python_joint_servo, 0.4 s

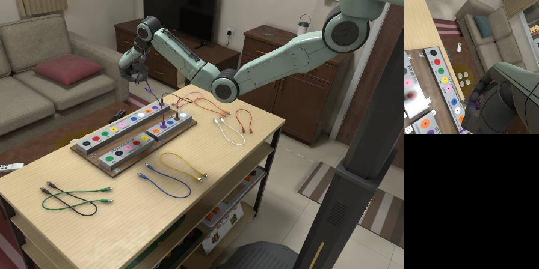R joints -18 44 76 -12 -92 -18, 763 176 316, -4 -37 -93, 89 41 -21, 0, tips 23 42 129, 25 66 131, 8 54 76, -14 52 67. Torso joints 772. Base. Camera -179 964 931, 49 -65 -58, -76 -64 9
arm.servo_j([-0.316, 0.769, 1.332, -0.203, -1.611, -0.316])
arm.gripper.move(0.000)
arm.move_thumb(0.023, 0.042, 0.129)
arm.move_index(0.025, 0.066, 0.131)
arm.move_middle(0.008, 0.054, 0.076)
arm.move_ring(-0.014, 0.052, 0.067)
torso.move(0.772)
base.move(0.000, 0.000, 0.000)

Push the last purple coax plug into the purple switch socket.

arm.servo_j([-0.326, 0.929, 0.945, -0.439, -1.351, -0.212])
arm.move_thumb(0.025, 0.053, 0.123)
arm.move_index(0.027, 0.056, 0.124)
arm.move_middle(0.008, 0.053, 0.077)
